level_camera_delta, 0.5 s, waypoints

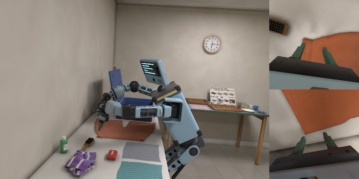R -335 595 1935, -34 94 2, -6 0 -100, 60. L -253 595 1546, -25 97 2, 6 -1 100, 60. Base. Camera 662, 1 16 99, 100 -6 0

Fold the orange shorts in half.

R475550500501500500500 L485549500 B500500500
